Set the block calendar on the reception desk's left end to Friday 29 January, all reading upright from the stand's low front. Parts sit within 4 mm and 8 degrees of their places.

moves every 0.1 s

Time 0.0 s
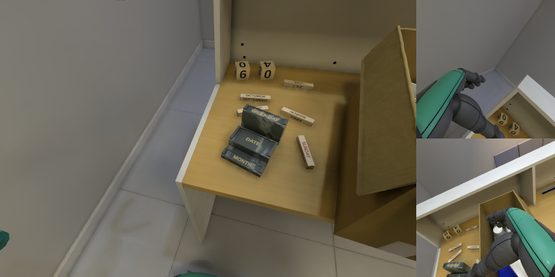C551 R584523293442556559573503568096t515488623i521606624m504606625r487607622l472604602e616566204 L475519352567545559568496427096t515512623i521394624m504394625r487393622l472396602e398553290 E515540

hold
R502498504499500499500
R506496511496500498500
R511495521493500495500
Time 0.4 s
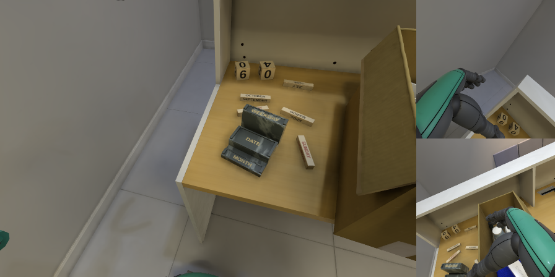C551 R586522295443559557573505568096t515488623i521606624m504606625r487607622l472604602e618563204 L475519352567545559568496427096t515512623i521394624m504394625r487393622l472396602e398553290 E515540

R517495530489500491500
R521500532488501489500
R522506527488503488500
R521512523489504489500
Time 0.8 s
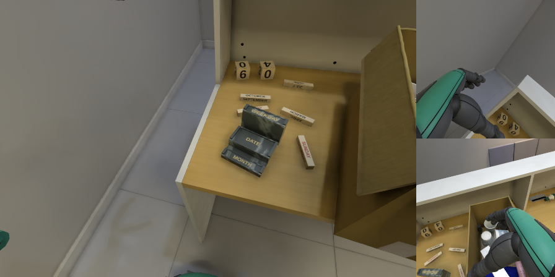C551 R594525307454575546575505566096t515488623i521606624m504606625r487607622l472604602e624534199 L475519352567545559568496427096t515512623i521394624m504394625r487393622l472396602e398553290 E515540

R519515522489503489500e485404484
R516517524488502489500e480417504
R509514522489501491500
R505510517492500494500
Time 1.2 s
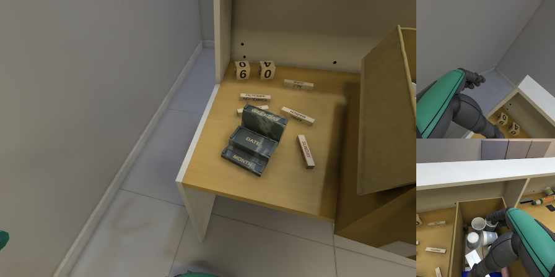C552 R600531314466587534577505564096t515488623i521606624m504606625r487607622l472604602e618501198 L475519352567545559568495427096t515512623i521394624m504394625r487393622l472396602e398553290 E515540

R502504509
hold
hold
hold
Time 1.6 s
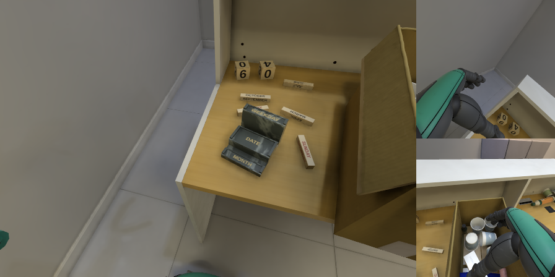C551 R601531316466588533577505564096t515488623i521606624m504606625r487607622l472604602e616498201 L475519352567545559568496427096t515512623i521394624m504394625r487393622l472396602e398553290 E515540

hold
B502502504
B509509515
B518519532
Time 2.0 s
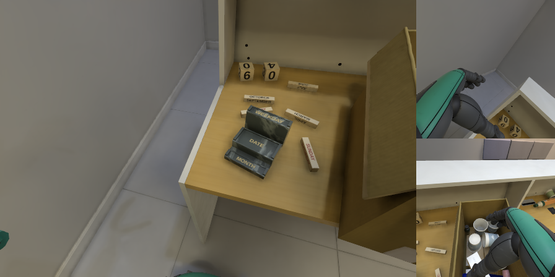C551 R601532316466588533577505564096t515488623i521606624m504606625r487607622l472604602e615498202 L475519352567545559568496427096t515512623i521394624m504394625r487393622l472396602e397553292 E515540

B526529547
B531536557
B533538560
B531536558
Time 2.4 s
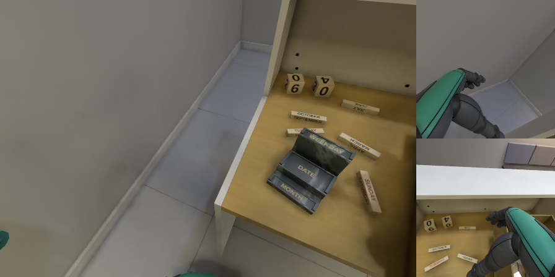C552 R601532316467588533577505564096t515488623i521606624m504606625r487607622l472604602e618497195 L475519352567545559568495427096t515512623i521394624m504394625r487393622l472396602e401553289 E515540

B526530550
B520522536
B511511519
hold
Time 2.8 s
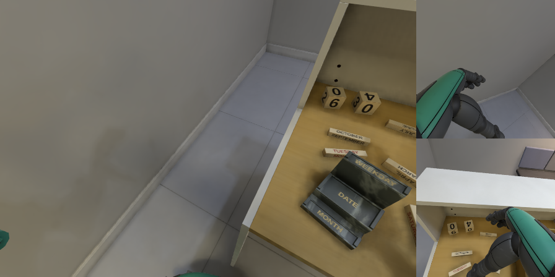C552 R601531316467589532577505564096t515488623i521606624m504606625r487607622l472604602e617497199 L475519352567545559568495427096t515512623i521394624m504394625r487393622l472396602e399553289 E515540

R503500496
hold
hold
hold
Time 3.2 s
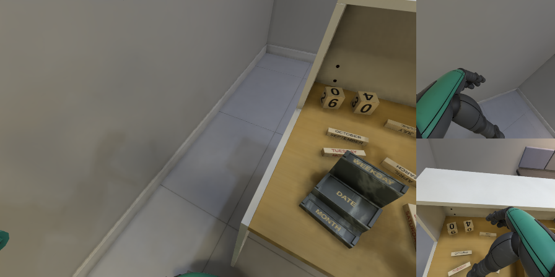C551 R601532316467588533577505564096t515488623i521606624m504606625r487607622l472604602e616498201 L475519352567545559568496427096t515512623i521394624m504394625r487393622l472396602e398553290 E515540

hold
Ri501500500r500495501
Rm501500500r500472499l501485506
Ri502500500m502500500r501440477l505454502
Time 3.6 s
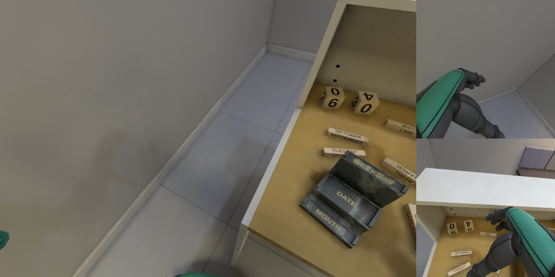C551 R601532316466588533577505564096t515488623i522605624m505606625r487587622l473595607e616498201 L475519352567545559568496427096t515512623i521394624m504394625r487393622l472396602e398553291 E515540

Rr502442452l507437477
Rr505468448l506454454
Rr502494469l504483460
Rr500500489l501499482
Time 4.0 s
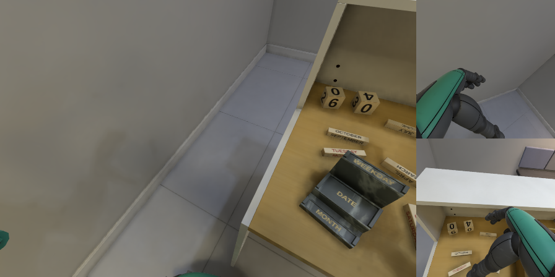C552 R601532316466588533577505564096t515488623i523606624m506606625r490541568l478538564e616498201 L475519352567545559568495427096t515512623i521394624m504394625r487393622l472396602e398553290 E515540

Rl500501494
R501502499t500504501i500493501m500496500r500500499l501501496
R502509498499500499500t500510501i500487501m500490500r500500499
R504520497497500497500t500511501i501486501m500488500
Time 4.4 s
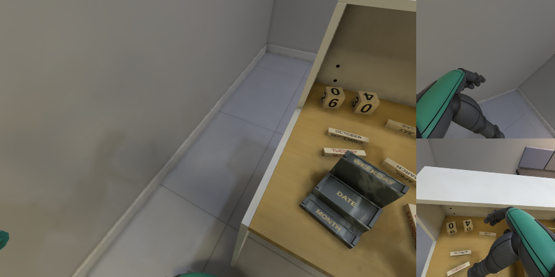C552 R601533315467589533577505564092t515492624i523598625m506602625r490540566l479539560e617498200 L475519352567545559568495427096t515512623i521394624m504394625r487393622l472396602e398553290 E515540

R507534495494501496500t500512500i501489500m500488500
R510545494493501494500t500512500i500489500m500488500
R512551492492501493500t500513500i500489500m500488500
R512553492492501493500t500513500i500489500m500488500
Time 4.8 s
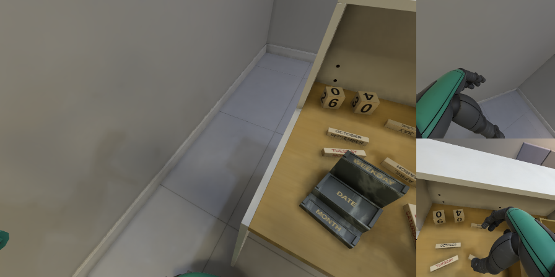C552 R605552312475594524578505562057t515510624i524581626m506584625r490540566l479539560e618500201 L475519352567545559568495427096t515512623i521394624m504394625r487393622l472396602e398553290 E515540

R512554492491501493500t500512500i500495500m500488500
R511554492491501493500i500495500m500495500
R511554492492501493500t500502500i500496500m501495500
R511554492492501493500t500499500i500498500m500499500
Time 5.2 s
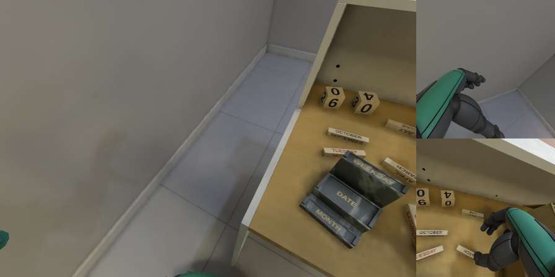C552 R610574309484598513579505561041t515519624i524574626m506575625r490540566l479539560e618501206 L475519352567545559568496427096t515512623i521394624m504394625r487393622l472396602e398553290 E515540

R511554492492501493500t500508499i499495499m500494499r500500499l500500499
R511553493492501493500t499500500i500499500m500499500r499500500l500499500
R511551493492501494500t500507499i500496499m500496499r500500499l500500499
R509545493493500494500t500498500i500502500m500502500r500500501l500500501e498503529
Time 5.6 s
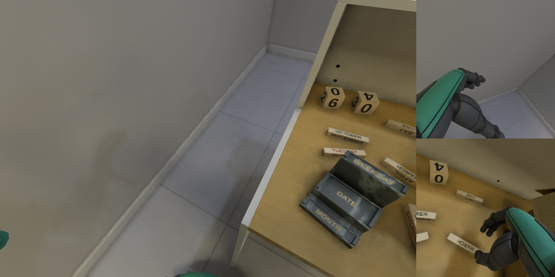C552 R615595305493600501580505559033t515523624i524571625m506571625r490540565l479539559e619502217 L475519352567545559568496427096t515512623i521394624m504394625r487393622l472396602e398553290 E515540

R507533495495500495500l500500501
R503521497l500500501
R502509499
Rl500500499
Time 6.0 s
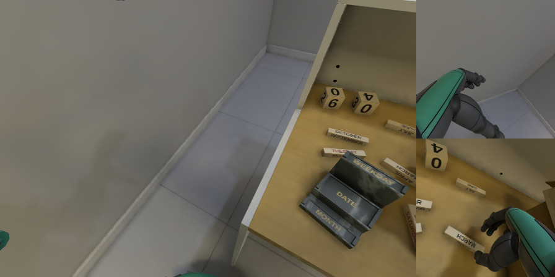C551 R617603304497600498580504559038t515521624i523573625m506574625r490540566l479539560e618503223 L475519352567545559568495427096t515512623i521394624m504394625r487393622l472396602e398553290 E515540

hold
hold
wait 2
R500505498499500500500
R500512496
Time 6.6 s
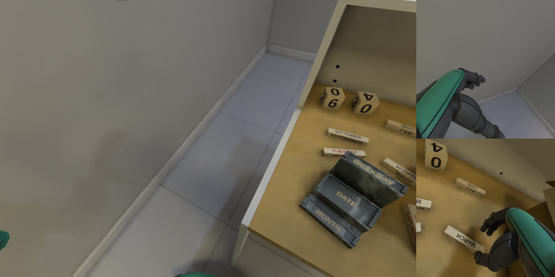C551 R617604303497600497580504559038t515521624i523573625m506574625r490540566l478539559e618504224 L475519352567545559568496427096t515512623i521394624m504394625r487393622l472396602e398553290 E515540

R500520496499501499500
R499523497
R499521498
R500515499
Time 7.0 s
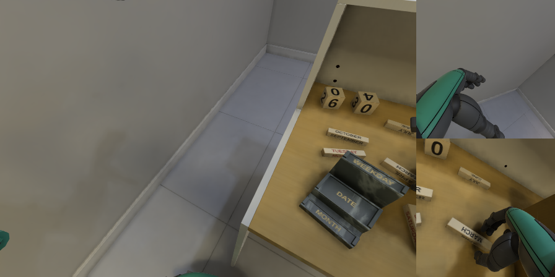C551 R617612302498600497581504558038t515521624i523573625m506574625r490540566l478539559e619507227 L475519352567545559568495427096t515512623i521394624m504394625r487393622l472396602e398553290 E515540

R500508500
hold
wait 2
Rt500504500i500496500m500496500
hold
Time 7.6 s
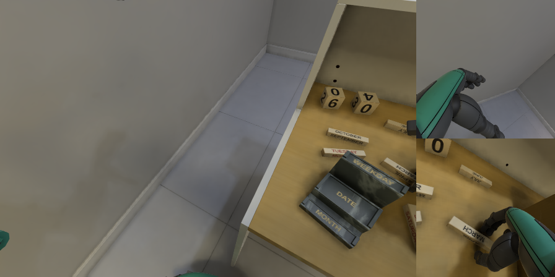C551 R617614302498600497581504558037t515521624i523573625m506573625r490540566l478539559e619508229 L475519352567545559568495427096t515512623i521394624m504394625r487393622l472396602e398553290 E515540

Rt500504500i500496500m500496500
Rt500503500i500496500m500496500
Rt500503500i500496500m500496500
Rt500503500i500496500m500496500
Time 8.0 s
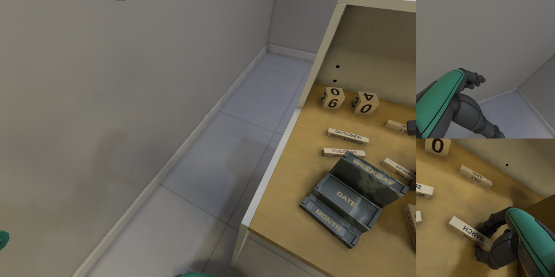C551 R617614302498600497581504558027t515525624i523568625m506568625r490540566l478539559e619508229 L475519352567545559568495427096t515512623i521394624m504394625r487393622l472396602e398553290 E515540

Rt500503500i500496500m500496500
Rt500503500i500496500m500496500
Rt500503500i500496500m500496500
Rt500503500i500496500m500496500
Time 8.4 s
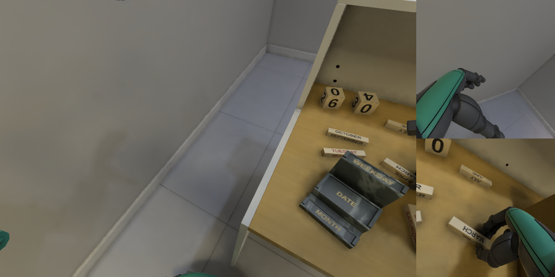C551 R617614302498600497581504558018t515529624i523562625m506562625r490540566l478539559e619508229 L475519352567545559568495427096t515512623i521394624m504394625r487393622l472396602e398553290 E515540

Rt500503500i500496500m500496500
Rt500499500i501500500m500496500
Rt500506498i500498499m500498499r500500499
Rt501514496i499494498m500496498r500500497l501500497
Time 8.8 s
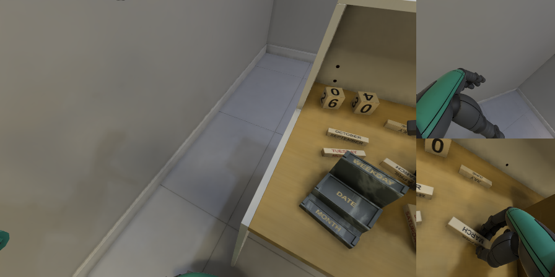C551 R617614302498600497581504558015t515530624i524560625m506560625r490540566l478539559e619508229 L475519352567545559568496427096t515512623i521394624m504394625r487393622l472396602e398553290 E515540

Rt502521493i498491497m500493496
Rt502519494r500500497
R500497500i498490497m499491496r500500497l501500497
R500492500r500500497
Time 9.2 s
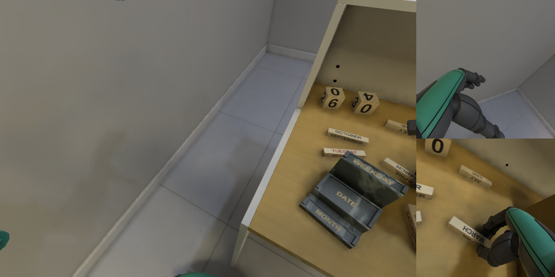C551 R617613302498600497581504559013t515532624i523560625m506560625r490540562l479539555e619508228 L475519352567545559568495427096t515512623i521394624m504394625r487393622l472396602e398553290 E515540

R500484499r500500497
R500476499r500500497l500500498e498488489
R501473500
R500477500
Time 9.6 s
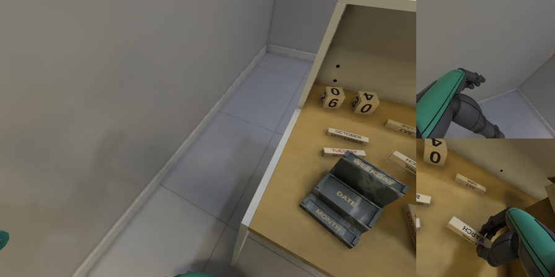C551 R617605302498600497581504559013t515532624i523560625m506559625r491539559l479539553e618504224 L475519352567545559568496427096t515512623i521394624m504394625r487393622l472396602e398553290 E515540

R500484500t501518494r500501498l500501499
hold
hold
Rr499501499l500501499
hold
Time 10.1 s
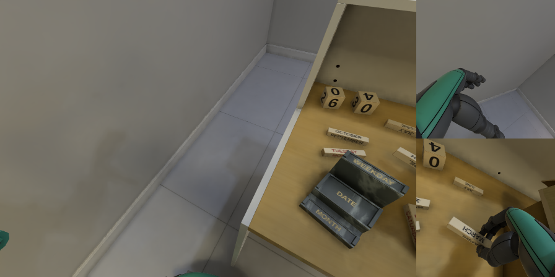C551 R617602302497600497581504559013t515532624i523560625m506560625r491540557l479540552e618503222 L475519352567545559568496427096t515512623i521394624m504394625r487393622l472396602e398553290 E515540

hold
Rr500502499l500501499 Lr500502500
Li501500500m501500500r500520501l501508504
Li502500500r501552487l503537506
Li502500500m502500500r502562457l507561486
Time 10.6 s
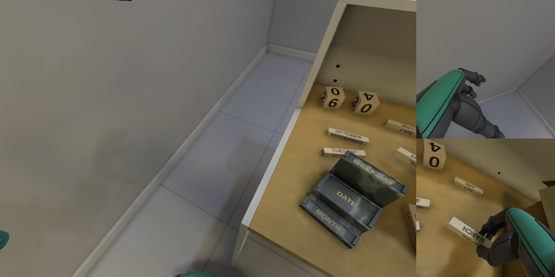C551 R617602302497600497581504559013t515532624i523560625m506560625r490543556l478542551e618503222 L475519352567545559568495427096t515512623i523395624m505394625r488433616l474422609e398553290 E515540

Lr502541447l506553460
Ll504526456
Lr501501488l500503475
Lr501500498l500500492
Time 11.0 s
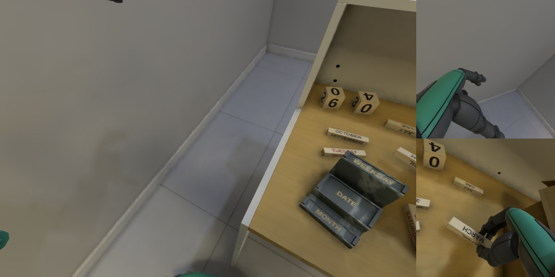C551 R617602302497600497581504559013t515532624i523560625m506560625r490543556l478542551e618503222 L475519352567545559568495427096t515512623i523394624m506394625r490460570l478461564e398553290 E515540

R500499500 L501500500t500498501i500506501m500503500r500500497l501499495
R497497502500497501500 L505502502502501500500t500492501i500511501m500508500
R493494505500494503500 L510504505504503500500t500489501i501514501m500512500
R487490508500490505500 L520509508507505500500t500488501i501512500m500512500l500500499
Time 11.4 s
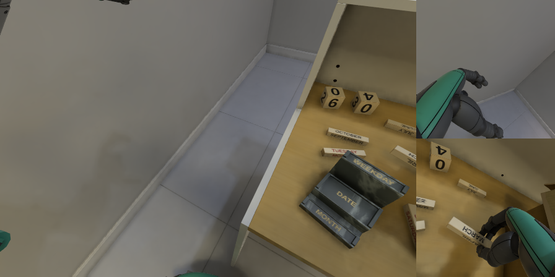C551 R615601303496600497579505562013t515532624i523560625m506560625r490543556l478542551e618502222 L477520353568544559567497425086t515505624i523406626m506402625r490460566l479461560e398554290 E515540

R483487511500486506500 L527512510509507500500t500488500i500511500m500512500
R480485513500483507500 L533515509511508500500t500488500i500511500m500512500
R479485513500481508500 L535516507512509500500t500488500i500510500m500512500
R479484513501481508500 L535517503513509501500t500490500i500505500m500506500
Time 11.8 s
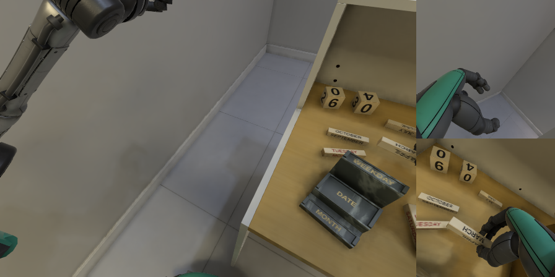C552 R607595308486599494560513579013t515532624i523560625m506560625r490543556l478542551e618501220 L491526357575535557557510418053t515488625i524421626m506419625r490460566l479461560e402560290 E515540

R479484512501481507500 L535517499513508501500t500496500i500503500m500505500e507515497
R480485510501481507500 L534516495513508501500t500497500m500504500
R481486508501480507500 L533516493512508501500i500503500m500502500
R482487507501480506500 L532518490512509502500t500490499i499506499m500505499r500499498l500500498
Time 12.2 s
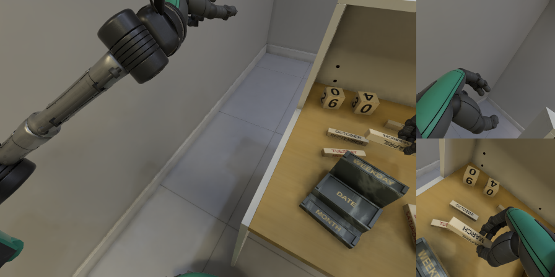C551 R598589312479597491535517592013t515532624i523560625m506560625r490543556l478542551e618502219 L505532355580526553548526416045t515484625i524424626m506423625r490460566l479461560e406566289 E515540

R482487506502480506500 L531518487513509502500t500498500i500501500m500501500r500499500l500500499
R483488504502481505500 L530518485513508502500t500501500i500498500l501500500e507515494
R484488503502481505500 L528517483513508502500r500500501l500500501
R484489502502480505500 L528516480513508503500m500499500
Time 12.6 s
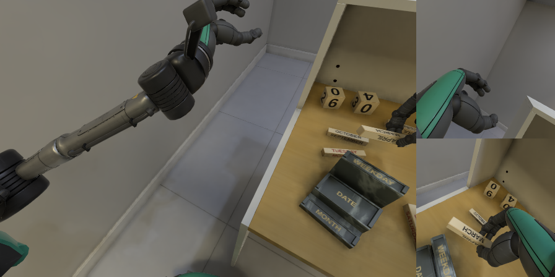C551 R591584314475596487508516598013t515532624i523560625m506560625r490543556l478542551e620506218 L517539348585520548537542417044t515483624i524424625m506424625r490459566l479461559e409573287 E515540

R484489501502480505500 L527517478512508503500
R486490499502480504500 L526517476512508503500
R486490498502480504500 L525517474513508503500e507514491
R487491497502480504500 L523516472513508503500e506513490
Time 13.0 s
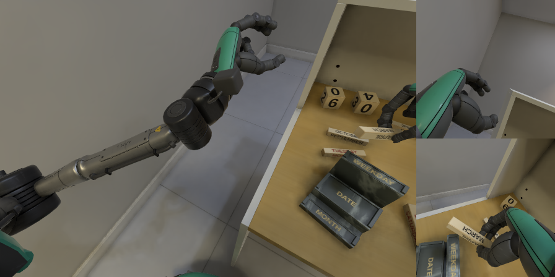C551 R586580314474595483483513598013t515532624i523560625m506560625r490543556l478542551e621510219 L527544340589517543527556422045t515483624i524423625m506423625r490459566l478461560e412579283 E515540

R487492496502480504500 L522516471512508503500e506513490
R488492495502480504500 L521515470512508503500e506513488
R488492494502479504500 L520515468513508503500e505512489
R488492493502480504500 L518514467513508503500e504511488
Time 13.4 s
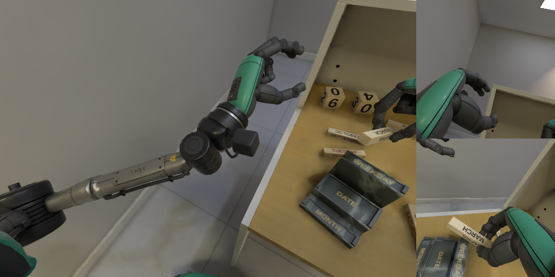C551 R581577311474594478452508588013t515532624i523560625m506560625r490543556l478542551e622512221 L536551326593513535516572432045t515483624i524423625m506423625r490459566l478461560e414584279 E515540

R488493492502480503500 L517515465512508503500e503510489
R489493492502480503500t500517494i499490496 L515513465512508503500e502508490
R489493492502480503500 L514513463513508502500e501506491
R490494491502480503500 L512511463513508502500
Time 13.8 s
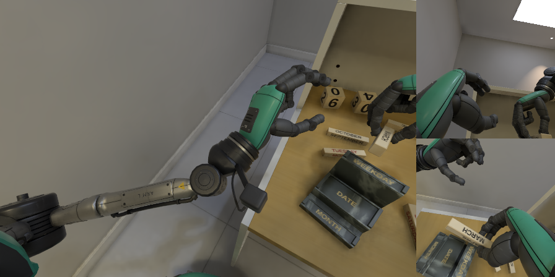C551 R577574308477594474430503572013t514531624i523559625m506560625r490543556l478542551e621513225 L542557311595511528507583445045t515483624i524423625m506423625r490459566l478461560e415588275 E515540

R490494490503480503500 L510511462513509503500
R490494490503480504500 L508509462513509503500
R490494490502480504500t502518494i499492497 L506509461512509503500
R490494490502480503500 L504508461512508502500
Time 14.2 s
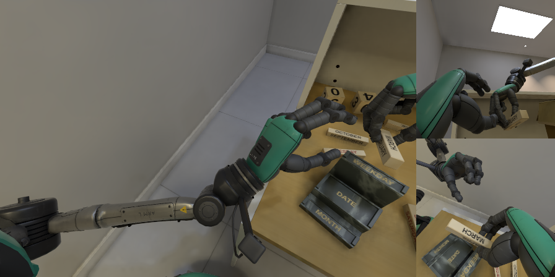C551 R573572304480594472413497549013t514531624i524559625m506560625r490543556l478542551e621514228 L545561295598511519497591459045t515483624i524423625m506423625r490459566l478461560e414588273 E515540

R490494489503480503500 L503507462512508502500
R491494489503480503500 L504506467511508502500
R491495489503480503500 L508505474509507501500
R491495489502481503500 L514504484505504501500
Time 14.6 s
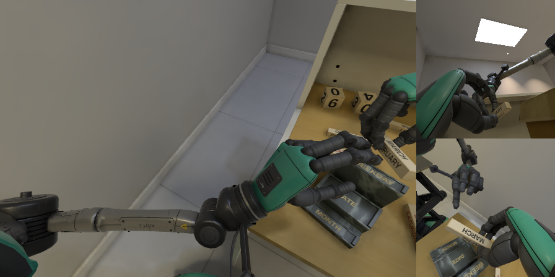C551 R569569300484595471403491523013t514531624i524559625m506560625r490543556l478542551e620514232 L548563283599511511492596473045t515483624i524423625m506423625r490459566l478461560e414587275 E515540

R491495490502482503500 L518503493503502500500
R494496492502486502500t503518494 L516503498
R496497495502491501500 L511502501
R498498497501496501500 L505500501
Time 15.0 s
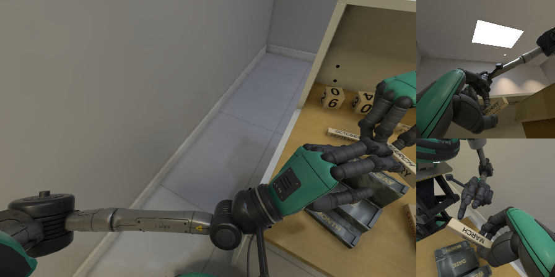C551 R567568297487595472401488506013t514531624i524559625m506560625r490543556l478542551e618513234 L554564282599511510492596475045t515483624i524423625m506423625r490459566l478461560e420589276 E515540

hold
R499500499499500500500
R500500500
L500500500
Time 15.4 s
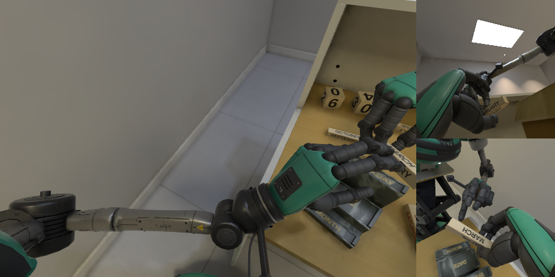C551 R567568296487595471401488506013t514532624i524559625m506560625r490543556l478542551e618513234 L554564282599511510492596475045t515483624i524423625m506423625r490459566l478461560e420589276 E515540

L503499500
L509498501499499501500
L515497502499498501500
L521499502499497501500
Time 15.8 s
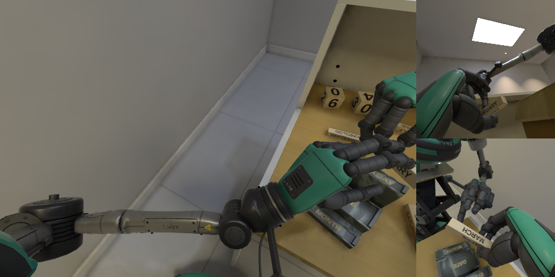C551 R567568297487595471401488506013t514532624i524559625m506560625r490543556l478542551e618513234 L558563283599512512492596474045t515483624i524423625m506423625r490459566l478461560e424591275 E515540

L522501502
L518501502
L511501502
hold
